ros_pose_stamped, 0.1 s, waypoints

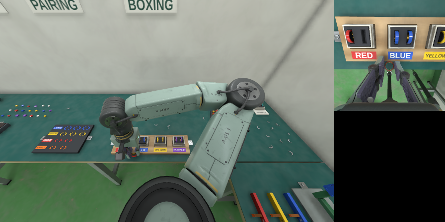R 454 144 36, 0 0 -100, 0 -100 0, 24. Base. Head 0 45. Camera 237 0 505, 71 0 -71, 0 -100 0
pose: {position: {x: 0.4539, y: 0.1445, z: 0.0363}, orientation: {x: 1.000, y: -0.001, z: -0.001, w: 0.000}}
gripper: {position: 0.0235}
base: {forward: 0.0000, left: 0.0000, turn_left: 0.000}
head: {pan: -0.002, tilt: 0.785}

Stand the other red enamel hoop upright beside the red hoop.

pose: {position: {x: 0.4658, y: 0.1445, z: 0.0377}, orientation: {x: 1.000, y: -0.007, z: 0.001, w: 0.001}}
gripper: {position: 0.0213}
base: {forward: -0.0005, left: 0.0001, turn_left: 0.000}
head: {pan: 0.007, tilt: 0.775}
